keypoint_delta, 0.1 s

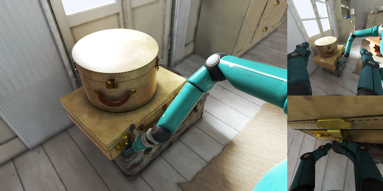R -92 718 423, -61 77 19, 54 23 81, 16, tips 0 -17 145, 12 15 147, -12 16 147. L -182 173 23, 33 7 94, 92 21 -33, 126, tips 0 75 145, 12 -74 147, -12 -74 147. Camera 1019, -2 68 73, 100 3 0

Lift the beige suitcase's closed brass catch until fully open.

R499493501497498497502500504t500500500i500501500m500501500 L500500500
